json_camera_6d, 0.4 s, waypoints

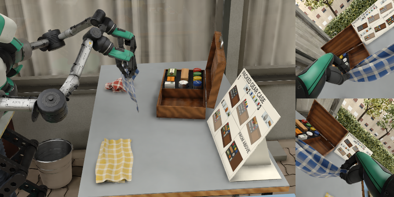R -75 -102 1505, 20 86 47, 98 -21 -3, 0, tips 15 33 125, 24 46 124, 6 47 126, -10 43 56, -22 42 51. L -84 -209 1713, 19 87 46, -98 20 3, 1, tips 16 -33 125, 24 -50 126, 6 -48 126, -10 -43 56, -22 -42 51. Base. Camera 1702, -3 -89 -46
{"right": {"position": [-0.075, -0.102, 1.505], "rotation": [-0.072, -0.463, 0.884, 0.977, -0.213, -0.032], "gripper": 0.000, "thumb": [0.015, 0.033, 0.125], "index": [0.024, 0.046, 0.124], "middle": [0.006, 0.047, 0.126], "ring": [-0.010, 0.043, 0.056], "little": [-0.022, 0.042, 0.051]}, "left": {"position": [-0.084, -0.209, 1.713], "rotation": [0.068, 0.458, -0.886, -0.979, 0.200, 0.028], "gripper": 0.001, "thumb": [0.016, -0.033, 0.125], "index": [0.024, -0.050, 0.126], "middle": [0.006, -0.048, 0.126], "ring": [-0.010, -0.043, 0.056], "little": [-0.022, -0.042, 0.051]}, "base": [0.000, 0.000, 0.000]}

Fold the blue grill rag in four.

{"right": {"position": [-0.075, -0.102, 1.505], "rotation": [-0.072, -0.463, 0.884, 0.977, -0.213, -0.032], "gripper": 0.000, "thumb": [0.017, 0.049, 0.120], "index": [0.021, 0.041, 0.122], "middle": [0.005, 0.039, 0.122], "ring": [-0.010, 0.043, 0.056], "little": [-0.021, 0.041, 0.052]}, "left": {"position": [-0.084, -0.209, 1.713], "rotation": [0.068, 0.458, -0.886, -0.979, 0.200, 0.028], "gripper": 0.000, "thumb": [0.016, -0.052, 0.119], "index": [0.021, -0.041, 0.122], "middle": [0.005, -0.040, 0.121], "ring": [-0.010, -0.044, 0.055], "little": [-0.021, -0.041, 0.051]}, "base": [0.000, 0.000, 0.000]}
